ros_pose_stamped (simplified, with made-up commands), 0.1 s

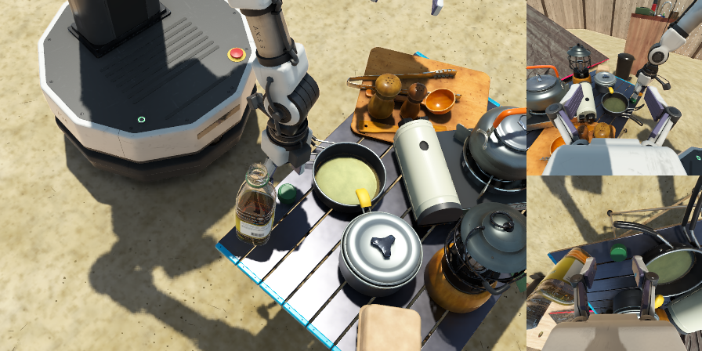R 591 -111 478, 5 -4 -100, 12 99 -3, 60. L 570 186 691, 59 -80 -7, -80 -60 10, 96. Camera 923 -522 1395, -34 36 -87, 69 73 4
right_pose: {position: {x: 0.5906, y: -0.1111, z: 0.4783}, orientation: {x: 0.060, y: 0.998, z: -0.018, w: 0.025}}
right_gripper: {position: 0.0597}
left_pose: {position: {x: 0.5696, y: 0.1863, z: 0.6914}, orientation: {x: 0.669, y: -0.297, z: 0.593, w: 0.335}}
left_gripper: {position: 0.0960}

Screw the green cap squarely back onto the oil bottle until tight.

right_pose: {position: {x: 0.6018, y: -0.1060, z: 0.4724}, orientation: {x: 0.108, y: 0.994, z: -0.002, w: 0.001}}
left_pose: {position: {x: 0.5694, y: 0.1860, z: 0.6916}, orientation: {x: 0.669, y: -0.298, z: 0.593, w: 0.335}}
